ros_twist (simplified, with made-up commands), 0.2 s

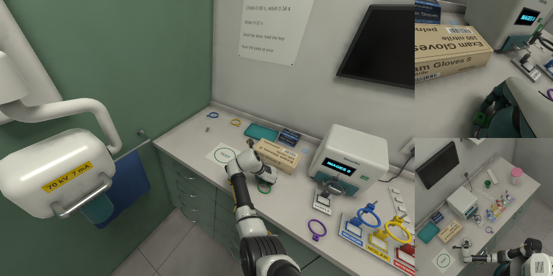R 557 -282 19, 24 -1 -97, -8 -100 -1, 16, tips 15 25 124, 15 69 125, 6 43 74, -10 40 66, -22 39 60. Base. Camera 78 -5 669, 77 -2 -64, -3 -100 0

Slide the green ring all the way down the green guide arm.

twist: {linear: {x: 0.000, y: 0.000, z: 0.000}, angular: {x: 0.00, y: 0.00, z: 0.00}}
gripper: {position: 0.017}
thumb: {thumb_x: 0.000, thumb_y: 0.000, thumb_z: 0.000}
index: {index_x: 0.000, index_y: 0.000, index_z: 0.000}
middle: {middle_x: 0.000, middle_y: 0.000, middle_z: 0.000}
ring: {ring_x: 0.000, ring_y: 0.000, ring_z: 0.000}
little: {little_x: 0.000, little_y: 0.000, little_z: 0.000}
cmd_vel: {linear: {x: 0.000, y: 0.000}, angular: {z: 0.00}}
